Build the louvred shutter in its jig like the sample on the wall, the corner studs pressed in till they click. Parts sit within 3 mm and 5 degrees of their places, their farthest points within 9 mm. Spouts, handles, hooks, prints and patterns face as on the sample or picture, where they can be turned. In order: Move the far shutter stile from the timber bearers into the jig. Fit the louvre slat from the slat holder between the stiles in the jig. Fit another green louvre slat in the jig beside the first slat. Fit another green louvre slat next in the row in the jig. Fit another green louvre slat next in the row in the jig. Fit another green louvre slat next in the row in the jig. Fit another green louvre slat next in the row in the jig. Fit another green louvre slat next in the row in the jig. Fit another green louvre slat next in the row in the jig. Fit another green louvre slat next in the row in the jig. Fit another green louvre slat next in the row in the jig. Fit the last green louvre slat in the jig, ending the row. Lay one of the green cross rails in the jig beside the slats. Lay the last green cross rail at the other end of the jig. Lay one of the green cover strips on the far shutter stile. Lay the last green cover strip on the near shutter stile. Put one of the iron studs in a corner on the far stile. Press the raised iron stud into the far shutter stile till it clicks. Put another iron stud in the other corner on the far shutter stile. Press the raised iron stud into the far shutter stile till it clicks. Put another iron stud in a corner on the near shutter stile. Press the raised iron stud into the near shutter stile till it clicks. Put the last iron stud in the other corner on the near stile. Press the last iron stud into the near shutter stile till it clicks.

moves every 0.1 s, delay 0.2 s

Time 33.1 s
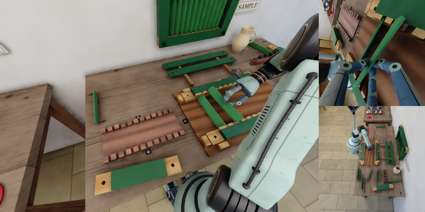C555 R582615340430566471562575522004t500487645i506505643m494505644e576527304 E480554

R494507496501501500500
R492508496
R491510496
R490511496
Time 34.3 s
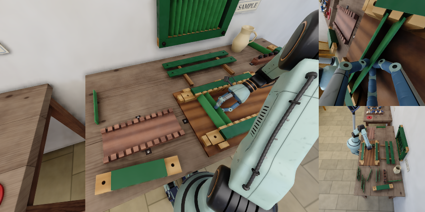C555 R574623337429566475562575522004t500487645i506505643m494505644e574526303 E480554

Rt500509496i493494495m508493495
Rt500501498i501499499m499499499
Rt500493501i511504502m489504502
Rt500490501i514506503m486506503
Rt500490501i515507503m485507503
Rt500495501i507504502m492504502
Rm497502500
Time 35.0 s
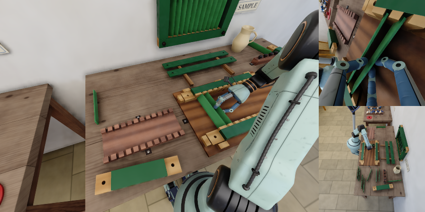C555 R574623337429566474562575522023t500479646i516509645m484509646e574526303 E480554

hold
R502498501t500501500
R505495502
R509491503
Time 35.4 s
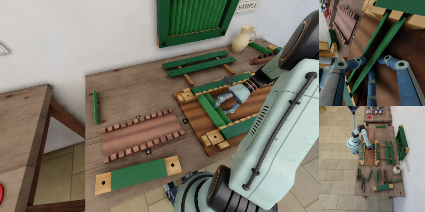C555 R574623337429566475562575522033t500476647i521512647m479512646e574526303 E480554

R514485505
R508478505
R493471503501500499500
R472473501502500496500
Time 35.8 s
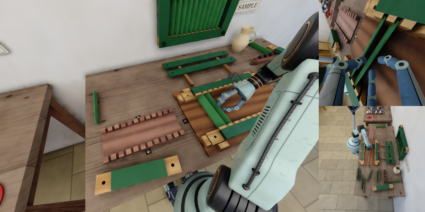C555 R579618339429566475562575521032t500476647i521512647m479512646e575526303 E480554

R453484500502500493500
R441493501503500492500
R438497502503500492500
R437499501503500492500
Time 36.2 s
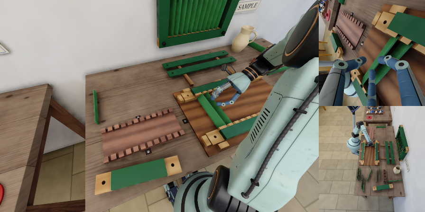C555 R564609340435572476568569524032t500476647i521512647m479512646e565518296 E480554

R437499501504501492500
R437499501504501492500
R438499501503500492500
R437499502503500492500
